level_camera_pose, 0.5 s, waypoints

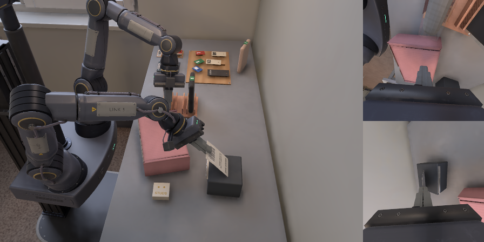R 81 718 625, 70 71 -8, -70 71 8, 0. L -51 742 869, -6 90 -44, 98 12 13, 0. Base. Camera 876, 0 69 73, 100 0 0
R520680406570571492430571508000 L487686467494590456598512513000 B500500500

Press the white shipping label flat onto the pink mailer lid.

R502673424571571502429571498000
